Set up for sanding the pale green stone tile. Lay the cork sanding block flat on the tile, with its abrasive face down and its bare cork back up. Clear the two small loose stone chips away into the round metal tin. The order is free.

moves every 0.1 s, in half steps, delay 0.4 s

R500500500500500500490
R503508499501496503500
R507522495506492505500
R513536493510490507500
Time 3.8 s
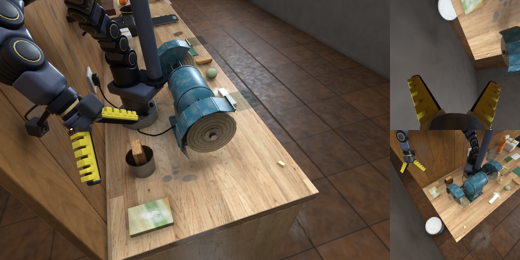C544 R465570309553584486526500596088e434519363

R515550492513488509500
R517562493516486508500
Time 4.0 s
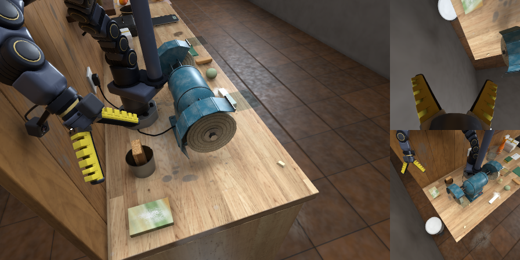C544 R465570309553584486526500596084e434519363

R519564494516486508500
R519572499515486510500
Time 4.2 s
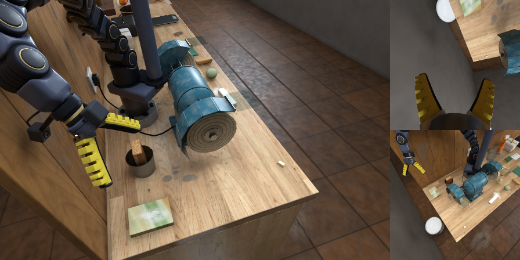C544 R465573308551585489524498597079e434521361

R517578507515486510500
R510578519509484509500
